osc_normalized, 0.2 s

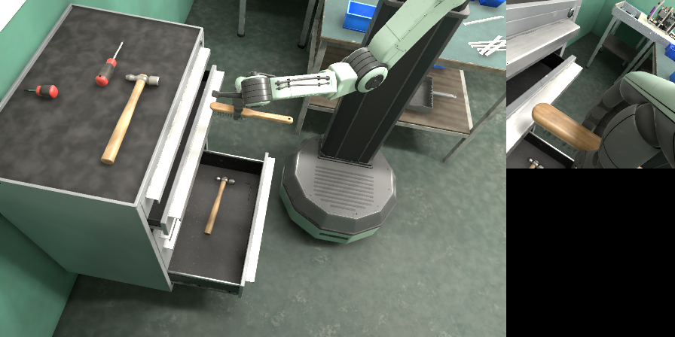R 260 -518 884, 1 -15 -99, -100 -8 0, 24, tips 18 32 149, 28 75 150, 5 74 150, -17 73 146. Camera 1044 -406 1816, -53 -2 -85, -17 98 8

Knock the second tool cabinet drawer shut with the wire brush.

[-0.001, 0.158, -0.167, -0.016, 0.008, -0.006, 0.85, 0.006, 0.001, 0.003, 0.000, 0.000, 0.000, 0.000, 0.000, 0.000, 0.000, 0.000, 0.000]
